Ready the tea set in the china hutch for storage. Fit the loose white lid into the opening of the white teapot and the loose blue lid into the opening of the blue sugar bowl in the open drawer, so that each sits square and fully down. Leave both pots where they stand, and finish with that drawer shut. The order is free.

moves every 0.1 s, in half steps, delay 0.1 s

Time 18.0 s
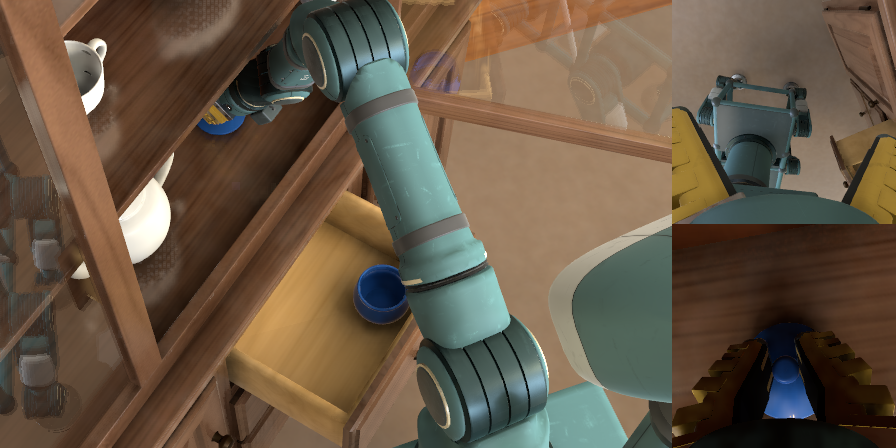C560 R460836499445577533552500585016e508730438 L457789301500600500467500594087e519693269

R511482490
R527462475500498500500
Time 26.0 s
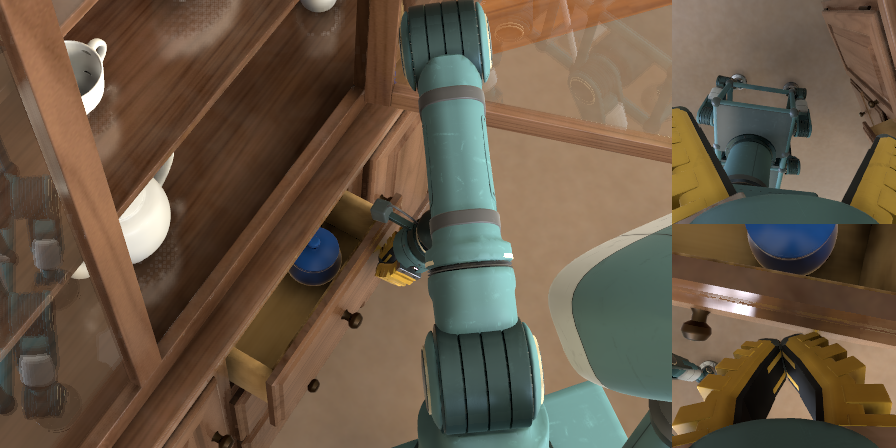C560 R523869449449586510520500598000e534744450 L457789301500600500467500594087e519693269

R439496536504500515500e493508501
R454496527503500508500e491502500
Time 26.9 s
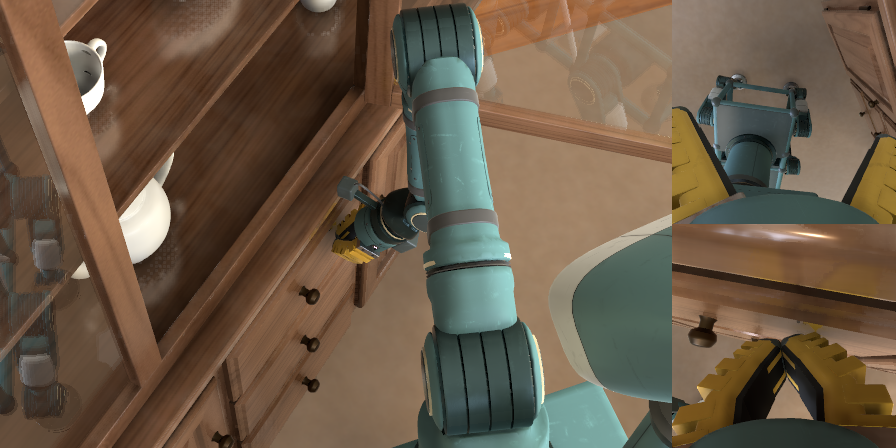C560 R509869457440579512520500598000e532746450 L457789301500600500467500594087e519693269

R555480468500500500500
R562466463500500500540
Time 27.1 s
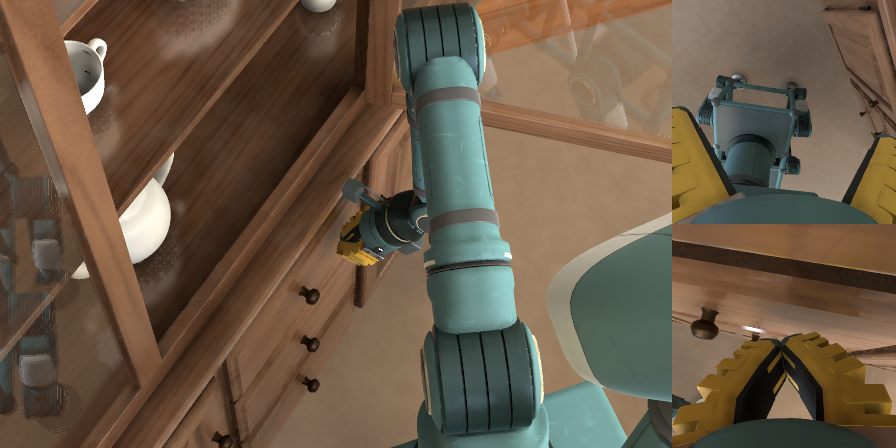C560 R512868455440579512520500598000e533745450 L457789301500600500467500594087e519693269

R565460460500500500540
R563458461499500502540
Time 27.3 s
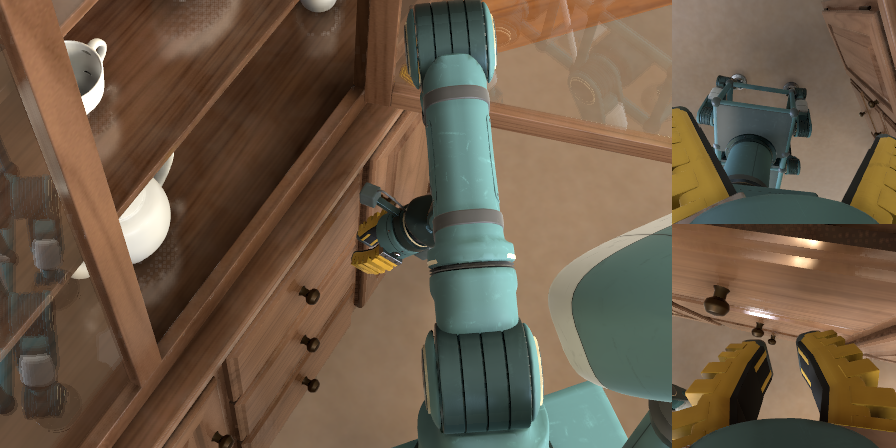C560 R520863450440579513520500598046e538740449 L457789301500600500467500594087e519693269

R550466468499498502537e519474491
R539474478e501482494
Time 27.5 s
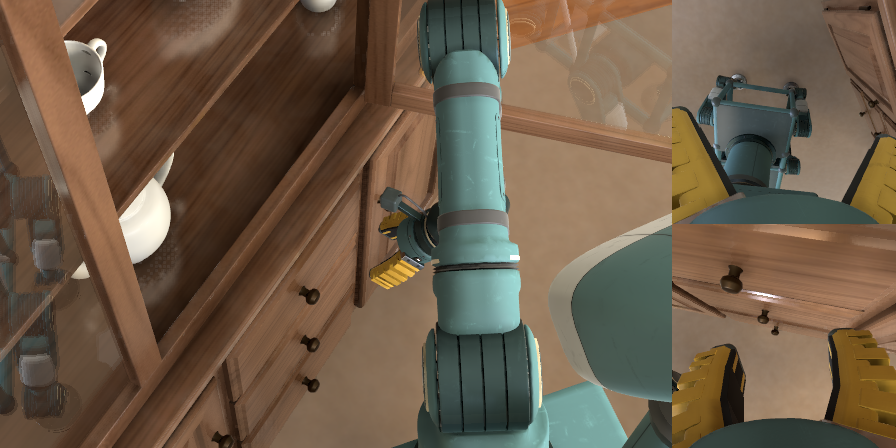C560 R527859446439579513520500598078e540737448 L457789301500600500467500594087e519693269

R519486487e493492497
hold
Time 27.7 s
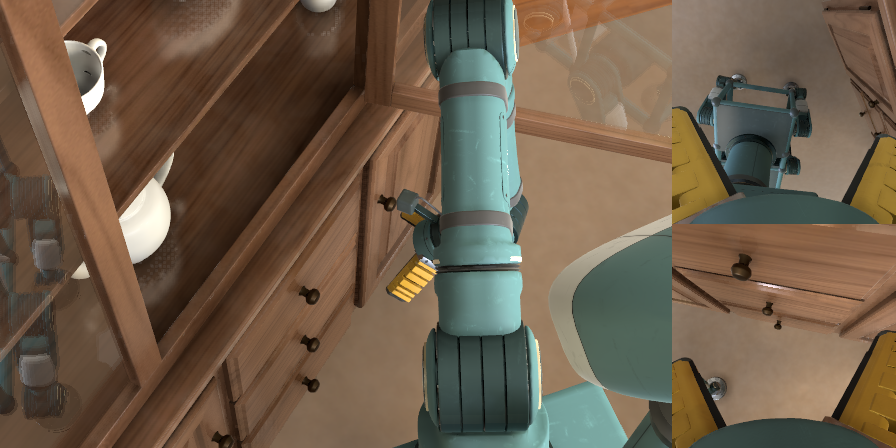C560 R530857444439579512519500598087e540737448 L457789301500600500467500594087e519694269

hold
hold
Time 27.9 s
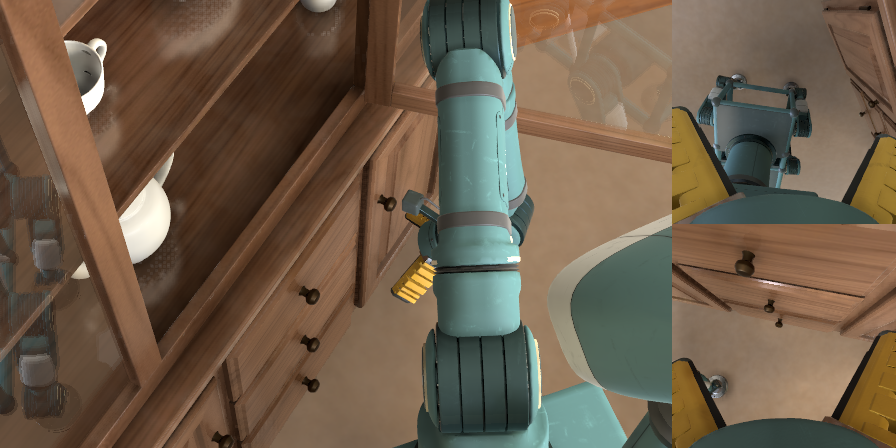C560 R530856444439579512519500598087e540736447 L457789301500600500467500594087e520694269

R500500500
hold
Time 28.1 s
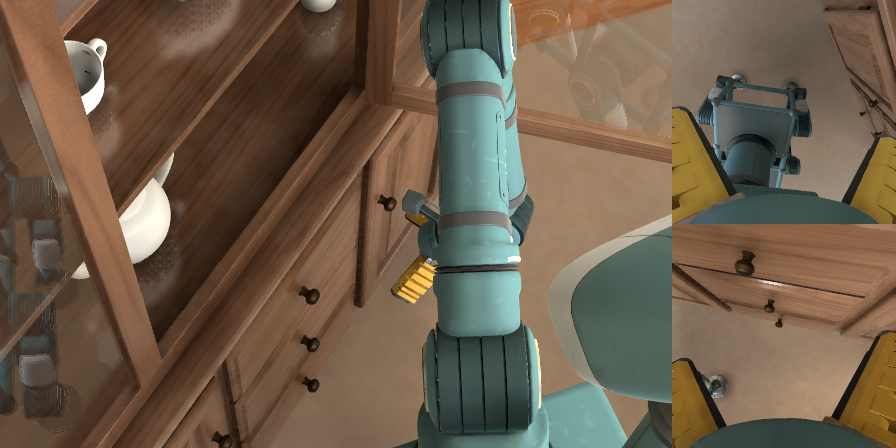C560 R530856444439579512519500598087e540736447 L457789301500600500467500594087e520694269

hold
hold
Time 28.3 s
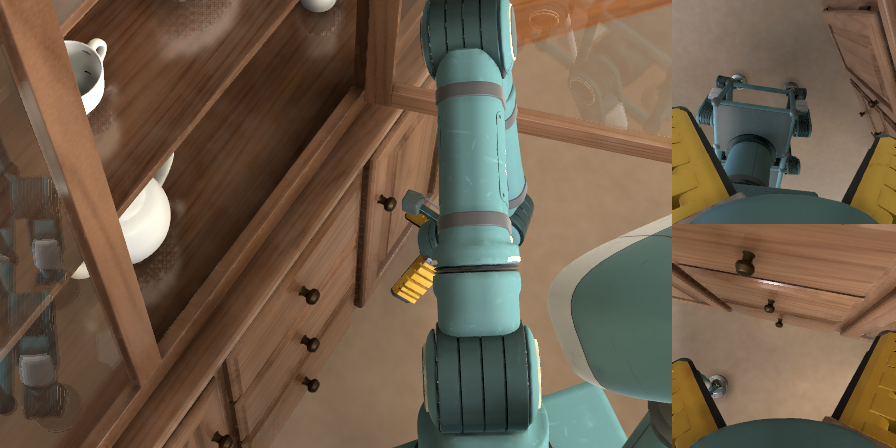C560 R530856444439579512519500598087e540736447 L457789301500600500467500594087e520694269

hold
hold
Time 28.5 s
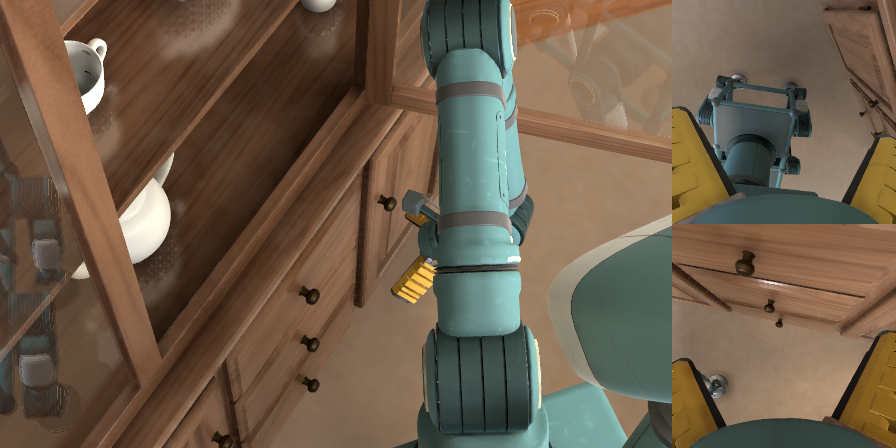C560 R530856444439579512519500598087e540736447 L457789301500600500467500594087e520694269

done
